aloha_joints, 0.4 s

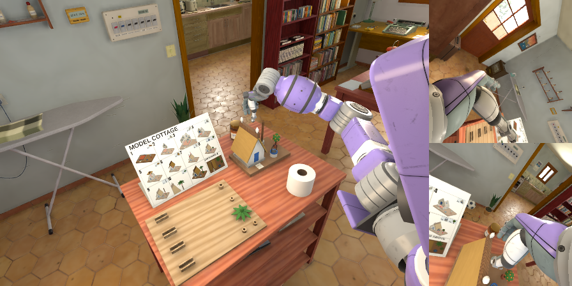R joints 141 104 -95 85 54 -82 47, 324 -719 1061, 1 -1 -100, 34 -94 2, 46, tips 15 18 124, 23 78 125, 6 79 125, -10 40 65. L joints 76 45 -11 135 63 -73 127, 481 96 1269, 29 -95 -5, -90 -29 31, 96, tips 15 12 123, 21 -106 124, 4 -106 125, -13 -107 122. Torso joints 427. Base. Camera 379 162 1597, 10 -79 -61, -100 -7 -7
[1.325, 0.793, -0.199, 2.349, 1.105, -1.278, 2.212, 1.00, 0.015, 0.012, 0.123, 0.021, -0.106, 0.124, 0.004, -0.106, 0.125, -0.013, -0.107, 0.122, 2.465, 1.817, -1.664, 1.487, 0.942, -1.437, 0.826, 0.48, 0.015, 0.018, 0.124, 0.023, 0.078, 0.125, 0.006, 0.079, 0.125, -0.010, 0.040, 0.065, 0.427, 0.000, 0.000, 0.000]

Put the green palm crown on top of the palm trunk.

[1.321, 0.794, -0.199, 2.349, 1.105, -1.277, 2.211, 1.00, 0.015, 0.012, 0.123, 0.021, -0.106, 0.124, 0.004, -0.106, 0.125, -0.013, -0.107, 0.122, 2.488, 1.900, -1.781, 1.819, 0.991, -1.374, 0.860, 0.41, 0.015, 0.022, 0.124, 0.023, 0.074, 0.125, 0.006, 0.075, 0.125, -0.010, 0.040, 0.067, 0.428, 0.000, 0.000, 0.000]
